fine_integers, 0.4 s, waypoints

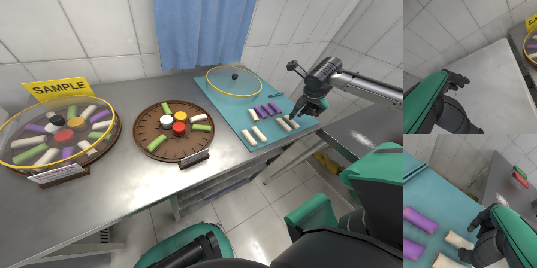R 362 -597 51, 0 0 -100, -3 -100 0, 20, tips 16 22 125, 15 71 125, 6 43 74, -10 40 66, -21 39 59. L 337 480 299, 0 0 -100, -94 -33 0, 96, tips 15 12 123, 21 -106 124, 4 -106 125, -13 -107 122, -28 -104 102. Base. Head -26 38. Camera 180 -38 388, 53 -34 -77, -43 -90 11
36239,-59681,5142,-31374,534,0,1996,1556,2247,12462,1474,7146,12514,645,4340,7365,-997,3999,6611,-2147,3897,5923,33709,47977,29896,-25647,18106,-23,9600,1508,1200,12308,2110,-10567,12423,398,-10620,12530,-1254,-10690,12154,-2815,-10437,10222,0,0,0,-4539,6716

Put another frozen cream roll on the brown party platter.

36366,-59760,2659,-31455,534,46,1890,1502,2400,12463,1470,7021,12513,640,4400,7470,-1006,3984,6595,-2142,3903,6001,33725,47979,29888,-25647,18106,-23,9600,1508,1199,12309,2110,-10567,12423,398,-10620,12530,-1255,-10690,12154,-2815,-10437,10222,-1,12,-1,-4536,6715
